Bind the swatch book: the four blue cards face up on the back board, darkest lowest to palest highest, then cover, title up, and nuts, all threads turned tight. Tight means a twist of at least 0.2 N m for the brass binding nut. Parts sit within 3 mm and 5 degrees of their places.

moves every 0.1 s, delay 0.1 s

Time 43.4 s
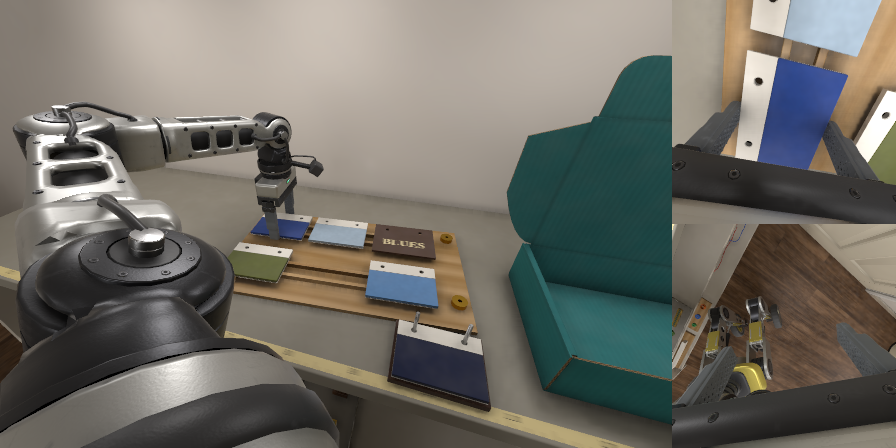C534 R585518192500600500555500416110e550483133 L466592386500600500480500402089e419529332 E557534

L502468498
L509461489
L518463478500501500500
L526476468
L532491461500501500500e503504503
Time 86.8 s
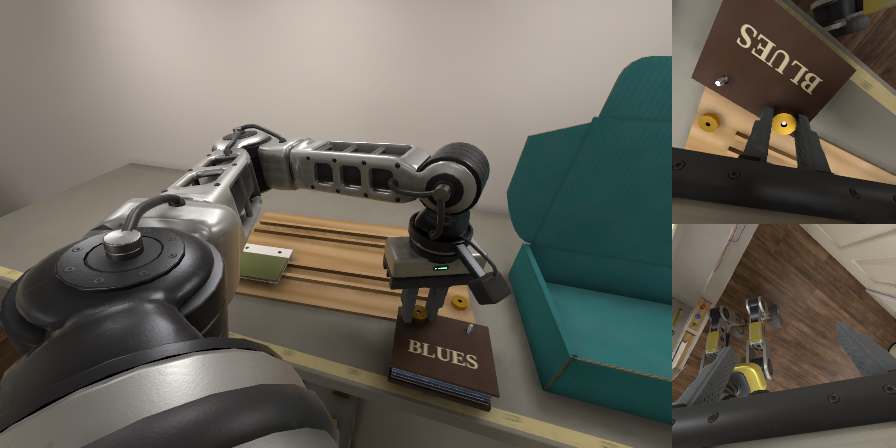C534 R585518192500600500555500416110e550483133 L527585317500600500400500502024e464539351 E557534

L500501500500559500500
L500501500500559500500
L500501500500559500500
L500501500500559500500
L500501500500557500500
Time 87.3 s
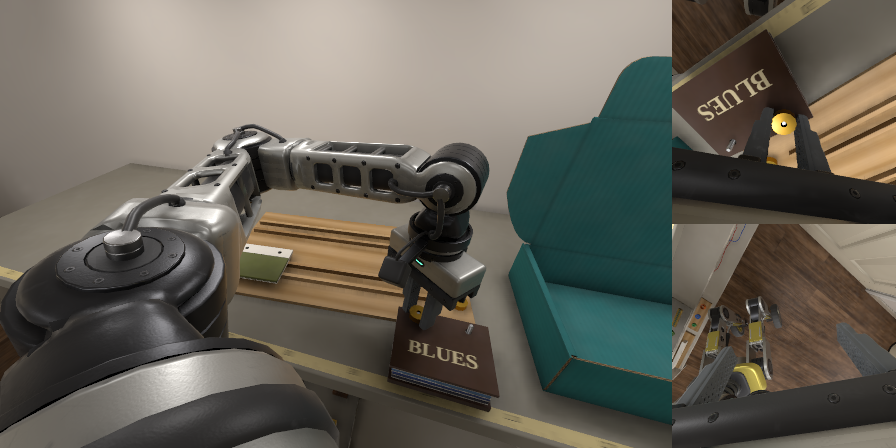C534 R585518192500600500555500416110e550483133 L527585317500600500449500586024e464540351 E557534

L500501500500547500500e498497501
L500501500500535500500
L500501500500520500500
hold
hold
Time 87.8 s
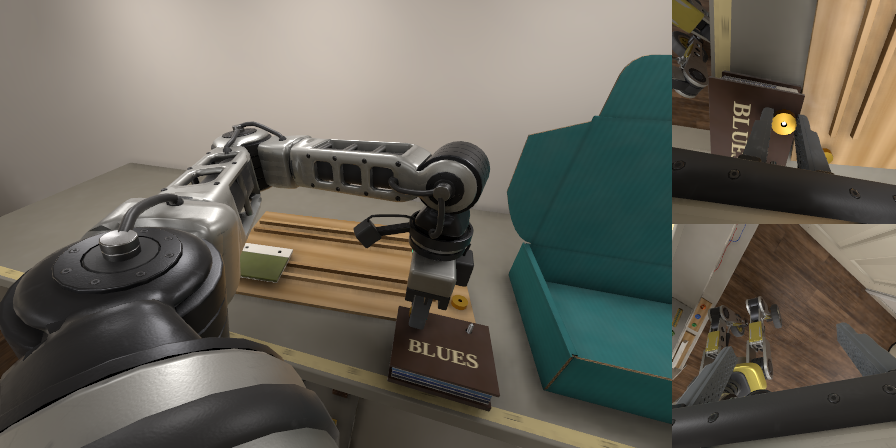C534 R585518192500600500555500416110e550483133 L527585317500600500534500594024e464539351 E557534

hold
L500501500500500500511
hold
hold
hold
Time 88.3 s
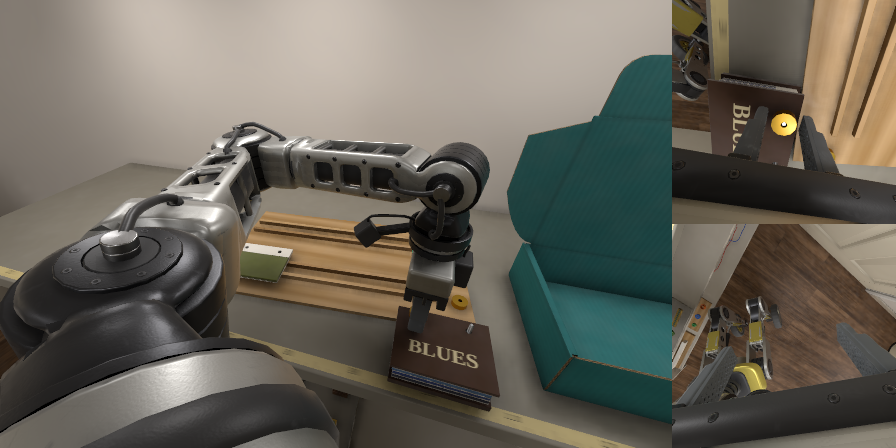C534 R585518192500600500555500416110e550483133 L527585317500600500535500594035e464539351 E557534

L500500500500492500500
L500500500500479500500
L501500500500465500500
L501500500500453500500
L500500500500446500500
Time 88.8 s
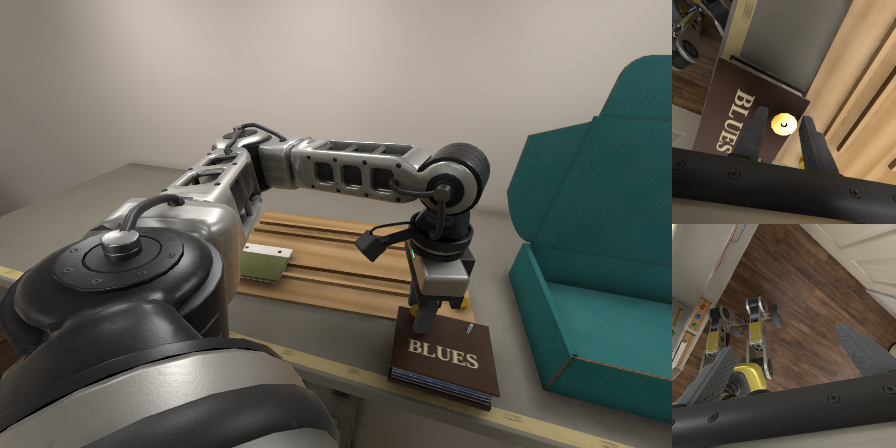C534 R585518192500600500555500416110e550483133 L527585317500600500496500600035e464539351 E557534

L500500500500443500500
L500500500500442500500
L500500500500443500500e500496500
L500500500500443500500
L500500500500443500500
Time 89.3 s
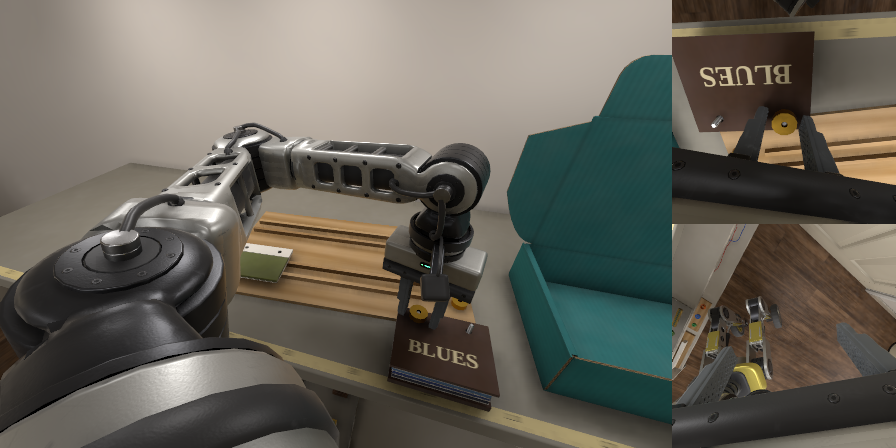C534 R585518192500600500555500416110e550483133 L527585317500600500410500543035e464539351 E557534

L500500500500443500500
L500500500500442500500
L500500500500442500500
L500500500500443500500
L500500500500443500500e500496500
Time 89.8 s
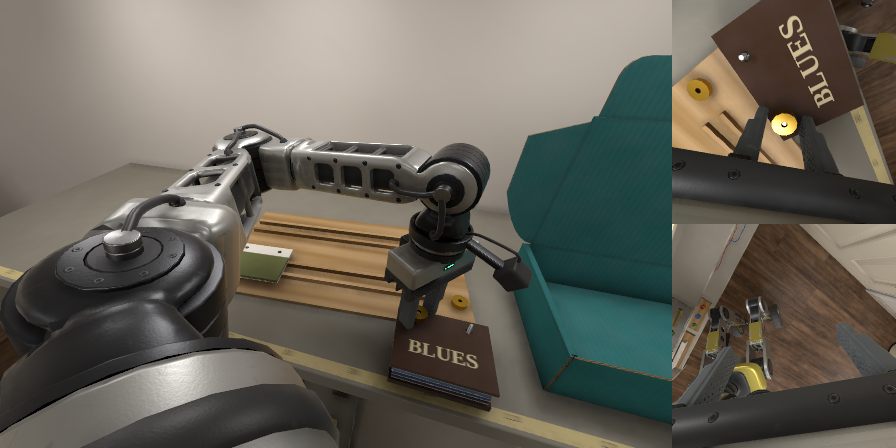C534 R585518192500600500555500416110e550483133 L527585317500600500414500449035e464539351 E557534

L500500500500443500500
L500500500500443500500
L500500500500443500500
L500500500500443500500
L500500500500442500500
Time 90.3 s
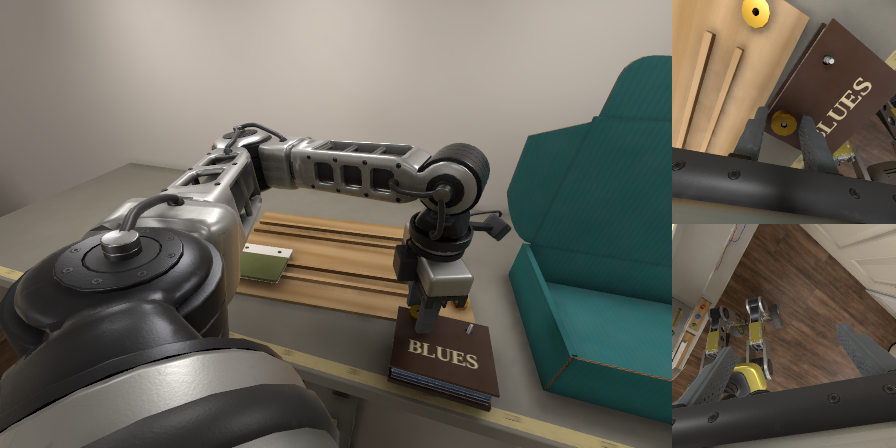C534 R585518192500600500555500416110e550483133 L527585317500600500506500400035e464539351 E557534

R501509500500500500460 L499500500500442500500
R502524500500500500460 L500500500500443500500
R503539500500500500460 L500500500500443500500e502497499
R504549500 L500500500500443501500
R504553500e512519490 L500500500500443500500
